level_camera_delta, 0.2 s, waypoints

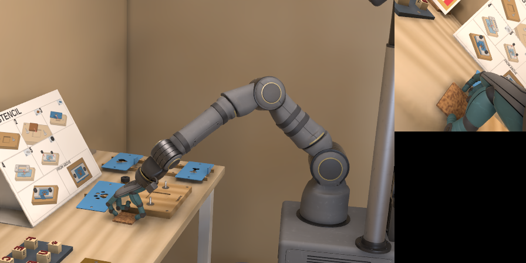R -166 695 1542, 0 100 0, -96 0 29, 32, tips 13 8 93, 13 69 92, 5 37 58. Base. Camera 1549, 1 28 96, 100 -4 0

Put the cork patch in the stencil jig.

R501492500500500500485t501508499i500494499m500500499
